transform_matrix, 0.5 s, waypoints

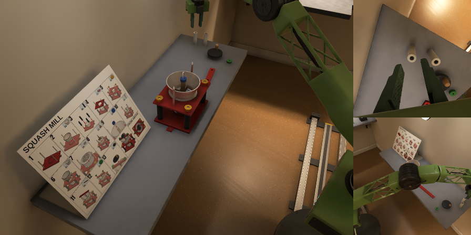R 1080 -292 105, -1 1 -100, -54 -84 0, 33. Base. Camera 247 839 855, 45 -53 -72, -75 -66 1
matrix: 0.841 -0.541 -0.005 1.080 -0.541 -0.841 0.007 -0.292 -0.009 -0.003 -1.000 0.105; gripper: 0.033
base: 0.000 0.000 0.000

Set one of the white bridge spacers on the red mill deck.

matrix: 0.841 -0.541 0.002 1.081 -0.541 -0.841 -0.001 -0.290 0.002 0.000 -1.000 0.036
